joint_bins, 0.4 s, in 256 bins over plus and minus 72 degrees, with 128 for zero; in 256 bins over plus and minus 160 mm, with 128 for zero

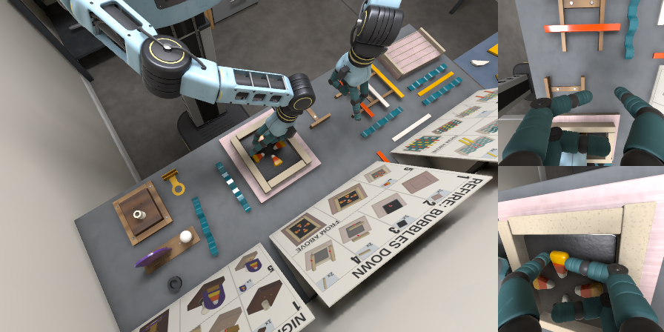R joints 82 -9 -110 56 -92 84 160, 477 21 23, -1 -28 -96, 5 96 -28, 21, tips 19 -48 133, 19 -11 115, -19 -21 85, -19 -92 115. L joints 97 50 -103 96 -87 82 44, 502 235 141, 0 0 -100, 100 -3 0, 31, tips 18 53 131, 19 6 119, -19 21 85, -19 92 115. Torso joints 781. Base. Camera 712 -209 739, -27 16 -95, 55 84 -1

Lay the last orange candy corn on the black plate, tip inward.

128 128 128 128 128 128 128 36 128 134 128 128 129 128 128 128 128 128 128 128 128 128 128 128 128 128 128 70 128 128 128 128 128 128 128 128 128 128 128 128 128 128 128 128
